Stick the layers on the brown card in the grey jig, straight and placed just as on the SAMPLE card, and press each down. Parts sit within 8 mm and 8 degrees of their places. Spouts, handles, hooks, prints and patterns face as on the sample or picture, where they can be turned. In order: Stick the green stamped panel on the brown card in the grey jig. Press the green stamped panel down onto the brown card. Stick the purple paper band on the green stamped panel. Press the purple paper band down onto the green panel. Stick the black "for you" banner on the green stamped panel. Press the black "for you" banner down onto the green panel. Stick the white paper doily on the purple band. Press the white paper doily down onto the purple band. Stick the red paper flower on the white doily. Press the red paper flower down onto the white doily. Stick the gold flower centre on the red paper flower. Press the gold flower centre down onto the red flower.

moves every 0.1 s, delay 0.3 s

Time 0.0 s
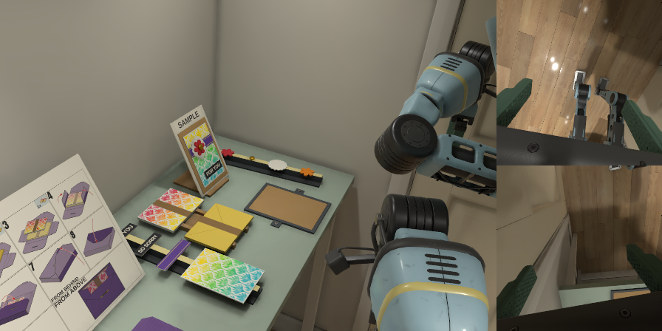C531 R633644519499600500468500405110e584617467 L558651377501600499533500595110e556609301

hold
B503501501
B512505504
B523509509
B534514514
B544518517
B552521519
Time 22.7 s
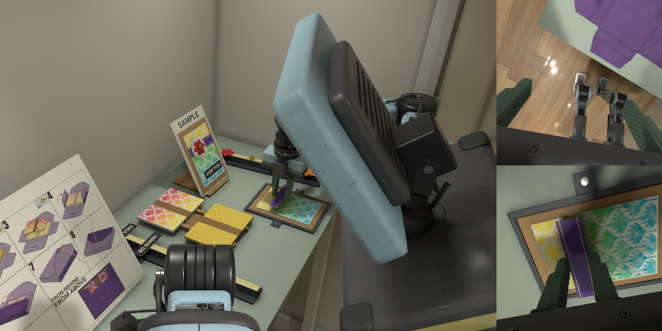C531 R534692524500600500591500458025e611630529 L493651350501600500516500599110e504609274

R499508500
R499510500
R499509500
R499507500
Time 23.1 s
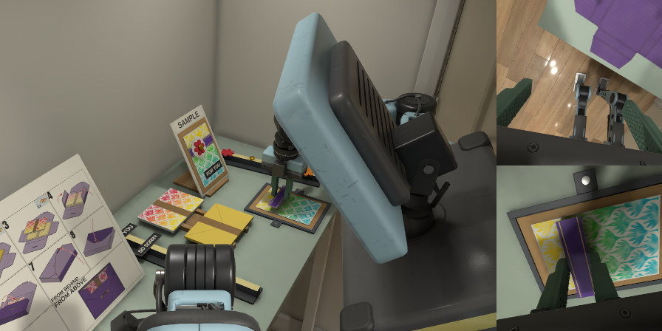C531 R534694524500600500591500458025e610630529 L493651350501600500516500599110e504609274

R500506500
R500504500
hold
hold
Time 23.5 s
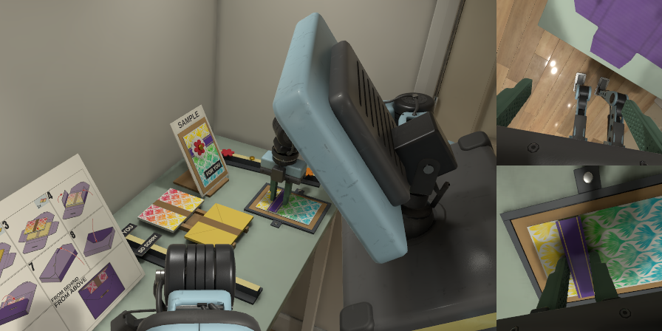C531 R533697524500600500591500458025e609630529 L493651350501600500516500599110e504609274

R500501500500500500508
hold
hold
hold
R501499500
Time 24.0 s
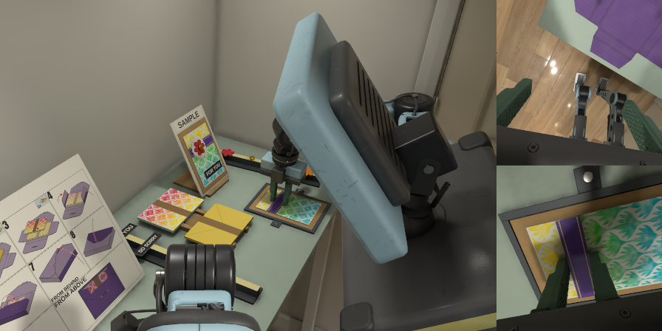C531 R533697524500600500591500458033e609630529 L493651350501600500516500599110e504609274

R501495500
R500494500
hold
hold
hold
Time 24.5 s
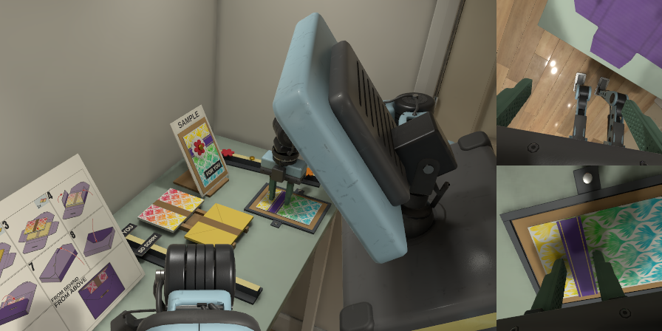C531 R533696524500600500591500458033e610630529 L493651350501600500516500599110e504609274

R500500500500500500467
hold
hold
hold
hold
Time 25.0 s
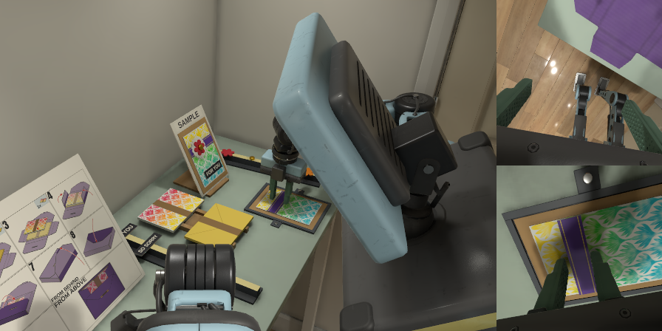C531 R533696524500600500591500458015e610630529 L493651350501600500516500599110e504609274

hold
R500501500
R500503500
R500505499
R500505499
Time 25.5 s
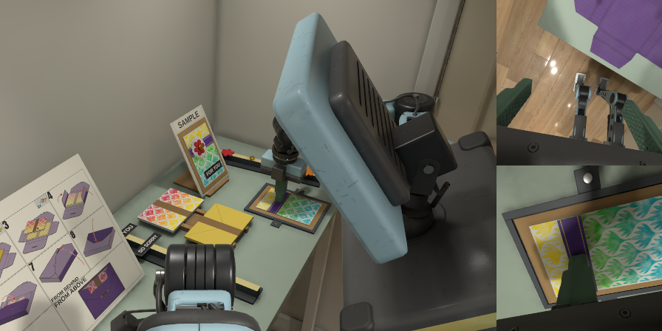C531 R533696524500600500591500458000e610630529 L493651350501600500516500599110e504609274

R500505500
hold
R500506500
hold
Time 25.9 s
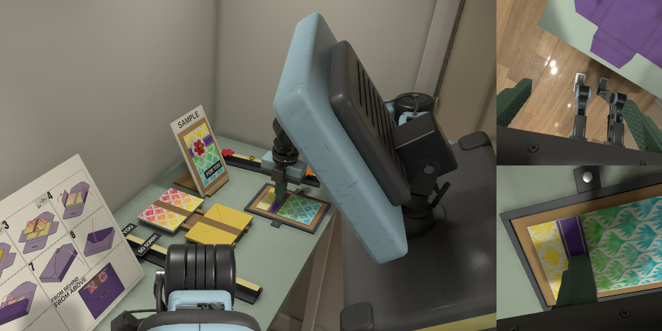C531 R533697524500600500591500458000e610630529 L493651349501600500516500599110e504609274

R500502500
R500496500
R500493500
hold
R500498500
hold
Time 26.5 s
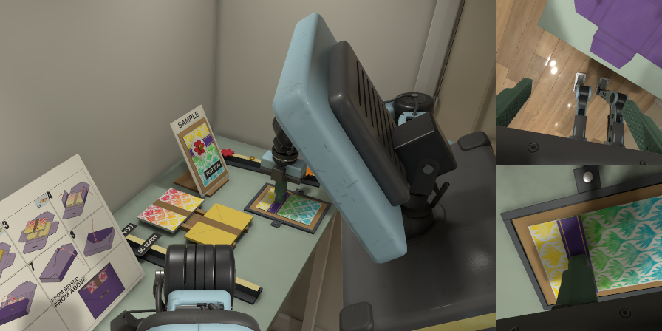C531 R533695524500600500591500458000e610630529 L493651350501600500516500599110e504609274

hold
R495494497500500500537
R487487493
R472484487500501500500
R458484481
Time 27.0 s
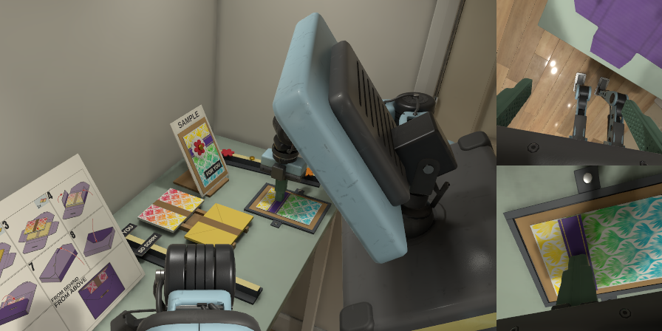C531 R533695524500600500591500458000e609630529 L493651350501600500516500599110e504609274

R451486478
R450490477
R449493477
R449495477500501500500e443505496
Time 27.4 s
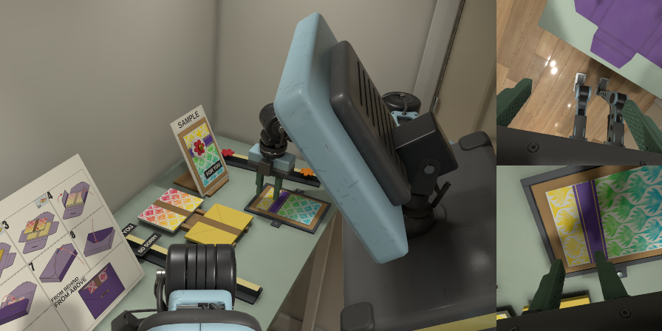C531 R519688517500600500590500457037e592632533 L493651350501600500516500599110e504609274

R449496477e445501492
R449497476
R450498477
R449499477500501501500
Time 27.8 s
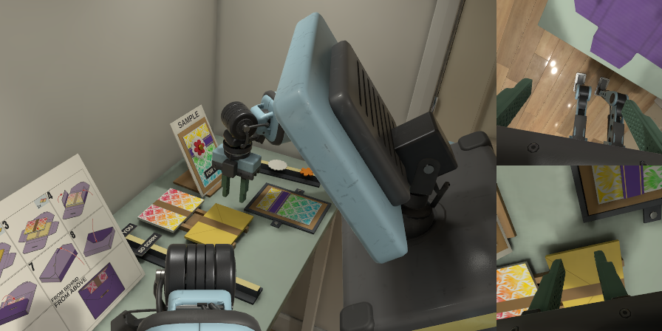C531 R494685506501600500590499456037e567634531 L493651350501600499516500599110e504609274

R449499477
R449500476
R450501477
R450502478e454496465
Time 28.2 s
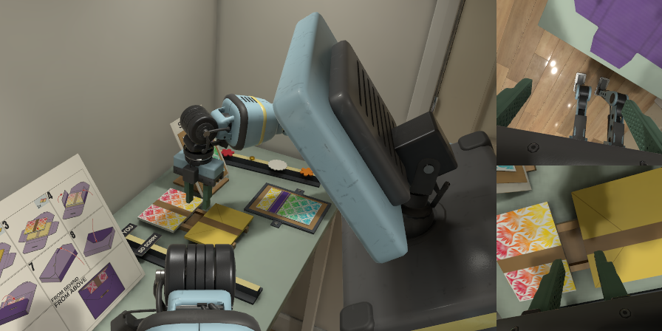C531 R475684497501600500589499455037e544636522 L493651350501600499516500599110e504609274

R449503478500501501500
R452504479
R463505483
R477505490
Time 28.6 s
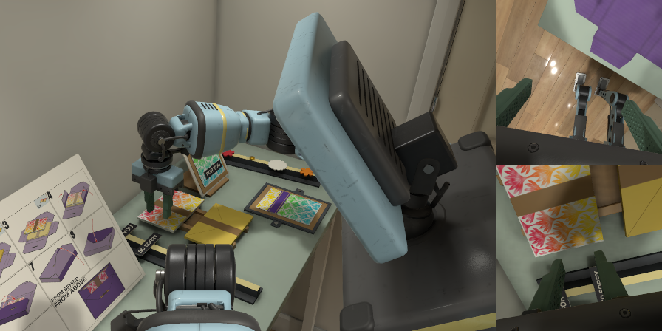C531 R450685485501600500589499455037e524635506 L493651350501600499516500599110e504609274

R490503497
hold
R500500501500500500500
hold
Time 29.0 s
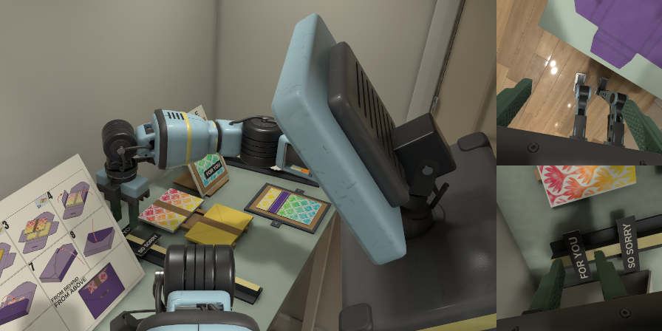C531 R439686479500600500589500454037e515635494 L493651349501600500516500599110e504609274

hold
R499505497500498500500
R499510495500496500500
R500513495
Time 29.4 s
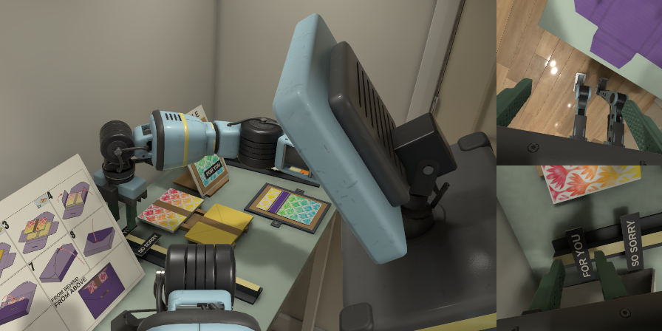C531 R439687479500600500589500454037e515635494 L493651350501600500516500599110e504609274

R500512498
R500510500
R500508501
hold
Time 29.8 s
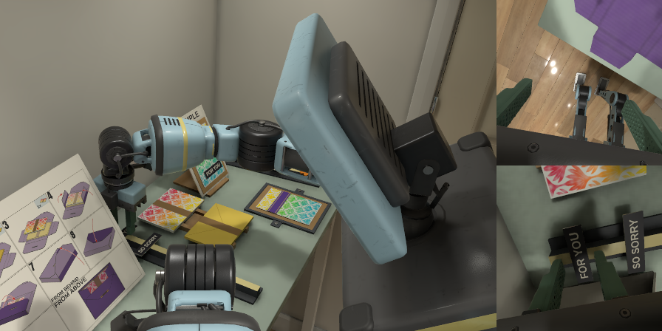C531 R439691478500600500591500458037e515637493 L493651350501600500516500599110e504609274

R500502500
hold
hold
R500502500500500500482
